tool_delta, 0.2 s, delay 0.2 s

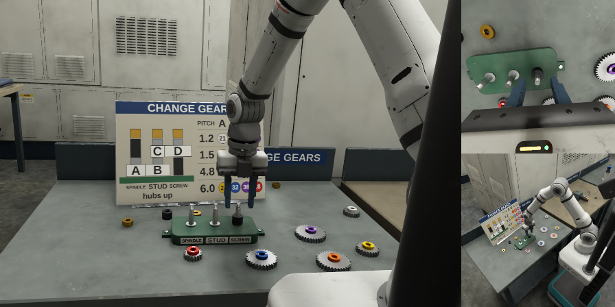R 41 362 840, 0 100 -1, 99 0 13, 44. Base. Camera 1306, 2 28 96, 100 -6 0

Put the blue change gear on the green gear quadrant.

R435519480500500499500 B500500500
